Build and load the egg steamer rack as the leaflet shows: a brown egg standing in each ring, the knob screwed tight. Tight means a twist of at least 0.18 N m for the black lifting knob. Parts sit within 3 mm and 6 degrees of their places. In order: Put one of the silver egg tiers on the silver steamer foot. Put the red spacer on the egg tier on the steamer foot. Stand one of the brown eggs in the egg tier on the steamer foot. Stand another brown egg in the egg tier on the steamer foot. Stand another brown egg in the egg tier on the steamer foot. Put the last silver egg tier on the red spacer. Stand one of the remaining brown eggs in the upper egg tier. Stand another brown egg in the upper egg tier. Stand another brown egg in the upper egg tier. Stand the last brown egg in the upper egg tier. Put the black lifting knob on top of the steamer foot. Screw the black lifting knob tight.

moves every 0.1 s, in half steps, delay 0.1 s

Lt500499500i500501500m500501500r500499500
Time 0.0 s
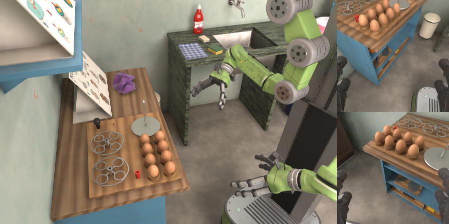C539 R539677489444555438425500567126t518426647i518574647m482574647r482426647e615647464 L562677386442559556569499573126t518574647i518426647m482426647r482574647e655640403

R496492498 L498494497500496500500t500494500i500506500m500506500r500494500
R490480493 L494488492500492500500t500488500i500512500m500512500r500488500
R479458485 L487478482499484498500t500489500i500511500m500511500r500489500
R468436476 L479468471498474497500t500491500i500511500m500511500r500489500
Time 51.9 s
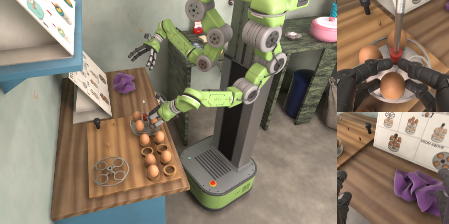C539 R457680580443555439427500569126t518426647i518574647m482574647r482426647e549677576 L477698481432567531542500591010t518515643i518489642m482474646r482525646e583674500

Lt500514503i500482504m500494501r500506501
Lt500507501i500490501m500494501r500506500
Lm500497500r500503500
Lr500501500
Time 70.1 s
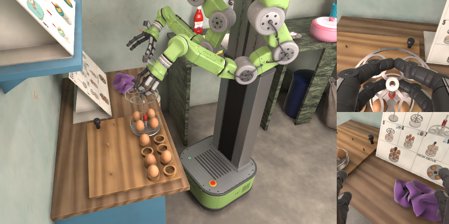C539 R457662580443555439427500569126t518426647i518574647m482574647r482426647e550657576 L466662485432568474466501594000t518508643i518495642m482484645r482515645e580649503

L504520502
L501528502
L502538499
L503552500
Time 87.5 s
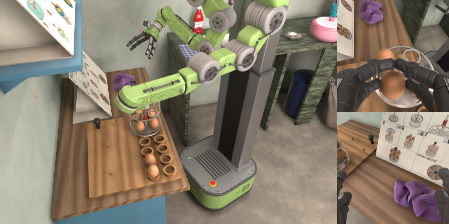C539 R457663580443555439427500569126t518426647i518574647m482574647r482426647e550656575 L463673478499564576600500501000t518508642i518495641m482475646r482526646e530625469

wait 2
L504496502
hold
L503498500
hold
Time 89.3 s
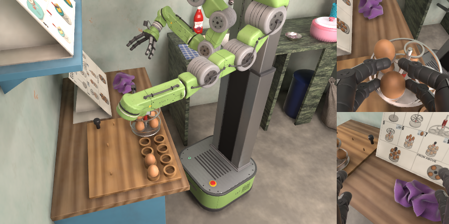C539 R457662580443555439427500569126t518426647i518574647m482574647r482426647e550656575 L463680477498564577600500502017t518518645i518485644m482474647r482527647e530629468

Li500488501m500494500r500506500
Lm500497500r500503500
Lt500501500r500501500
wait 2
L503486500
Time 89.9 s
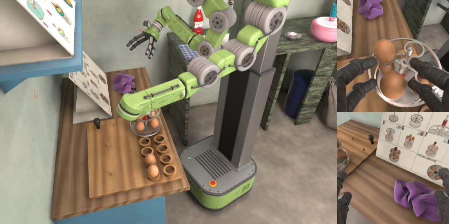C539 R457662580443555439427500569126t518426647i518574647m482574647r482426647e550656575 L463681477498564577600500502046t518531646i518469646m482468646r482532647e530629468

L503472498500498500500t500501500i500498500m500499500r500501500
L508468484500492500500
L514472465500486500500t500501500
L522488439499478498500
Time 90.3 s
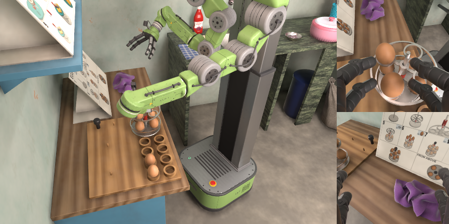C539 R457663580443555439427500569126t518426647i518574647m482574647r482426647e550656575 L463676476496564576600500505048t518532646i518468646m482468646r482532647e531628468

L528504417499472498500
L532516409497468500500
L531520407497468500500
L529522411496468498500
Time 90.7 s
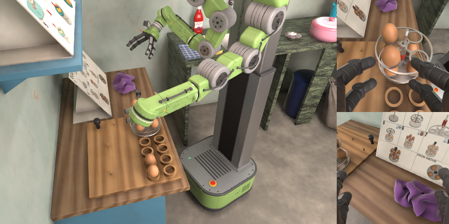C539 R457662580443555439427500568126t518426647i518574647m482574647r482426647e550656575 L468676459482566573597500525049t518532646i518467646m482467646r482533647e539629462

L529526414496468498500
L528532417496468498500
L527534415497468500500
L527536418496468501500
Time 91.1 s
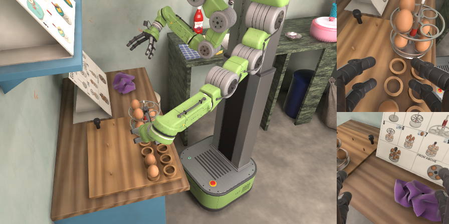C539 R457662580443555439427500569126t518426647i518574647m482574647r482426647e550656575 L474683437464567564587499550049t518532646i518467646m482467646r482533647e548634454

L525538422494470499500
L521534435496476498500
L516528451497480500500
L511520467497486500500
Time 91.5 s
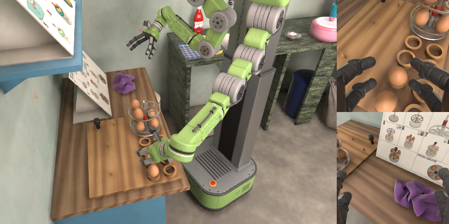C539 R457662580443555439427500569126t518426647i518574647m482574647r482426647e550656575 L478691422453569556576499565049t518532646i518467646m482467646r482533647e551635449

L506510481497492500500
Re500498500 L502504493497496500500e503510500
hold
hold
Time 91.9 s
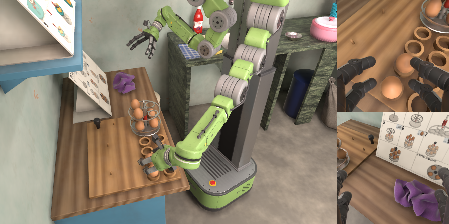C539 R457662580442555439427500568126t518426647i518574647m482574647r482426647e550656575 L479694416450569552571500570049t518532646i518467646m482467646r482533647e553637448

hold
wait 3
L500498503
hold
hold
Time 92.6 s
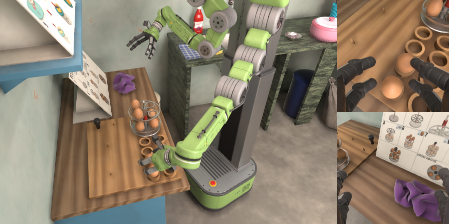C539 R457662580443555439427500569126t518426647i518574647m482574647r482426647e550656575 L479694416450569551571500570049t518532646i518467646m482467646r482533647e553637448

hold
Re497508502 L501506504e499496498
L501516504
L501528502
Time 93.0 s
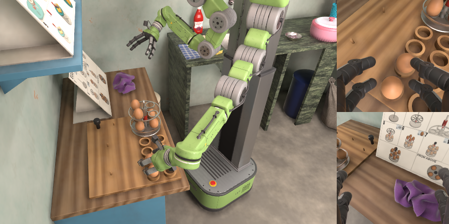C539 R457662580442555439427500569126t518426647i518574647m482574647r482426647e550657575 L479696417450569551571500570049t518532646i518467646m482467646r482533647e552637448

L500534500
L500526500
L501516502t500498500i500502500m500503500r500497500
L502508503t500492500i500508500m500508500r500492500
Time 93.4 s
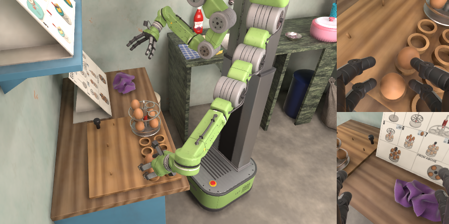C539 R457662580443555439427500569126t518426647i518574647m482574647r482426647e550657575 L479702416450569552571500570049t518532646i518467646m482467646r482533647e551637446

L502502503t500488500i500511500m500512500r500488500
Lt500489500i500511500m500512500r500488500
Lt500501500i500501500m500502499r500498499
Lt500500499i500503499m500508497r500492497
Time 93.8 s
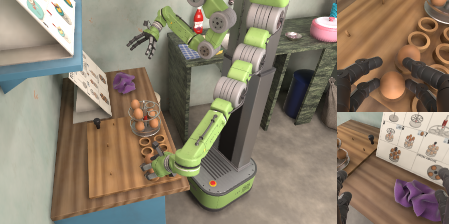C539 R457662580442555439427500569126t518426647i518574647m482574647r482426647e550657575 L479702416450569551571500570027t518521646i518478646m482473648r482526648e551637446

L500500503t500495497i500510496m500516494r500484494
Lt500489496i500516494m500521493r500479493
Li500512495r500480493
Li500505498
